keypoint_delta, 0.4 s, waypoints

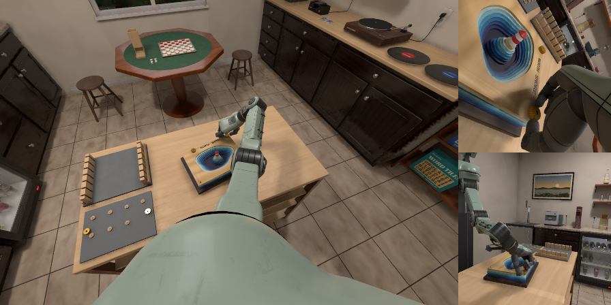R -14 732 660, -13 94 31, -95 -4 -30, 14, tips 22 33 128, 23 79 130, 8 53 89, -13 48 79. Base. Camera 796, 0 81 59, 100 0 0

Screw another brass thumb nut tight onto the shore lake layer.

R500500499496501499506501503t501503499i501493498m500500497r500500498 B500500500
